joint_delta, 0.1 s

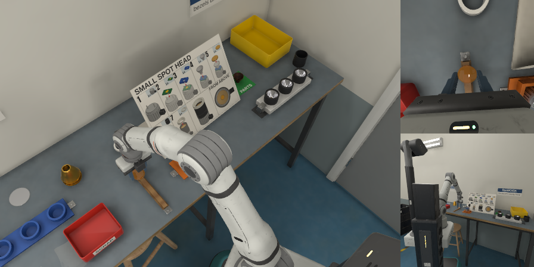R joints 15 30 102 0 48 8, 577 -135 33, 0 0 -100, -40 -92 0, 44. Torso joints 397. Base. Camera 134 287 1120, 24 -51 -83, -90 -43 1

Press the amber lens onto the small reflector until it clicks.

R508462489500549492490 B500500500
